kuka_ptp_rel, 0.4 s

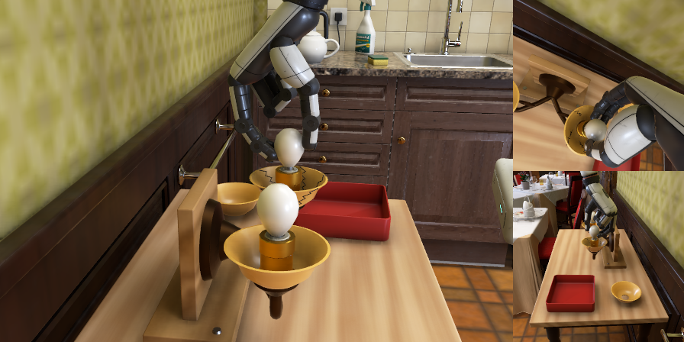R joints -43 22 82 -35 76 28, 523 408 202, -35 0 -94, 94 -5 -34, 36, tips 22 36 176, 34 94 178, 9 94 178, -14 60 80, -31 59 72. Torso joints 456. Camera 332 1119 413, 30 -90 -33, -95 -32 1

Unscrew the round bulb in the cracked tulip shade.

PTP_REL {A1 2.54, A2 0.49, A3 -0.69, A4 13.59, A5 -5.80, A6 -41.32}
GRIP(21.3)
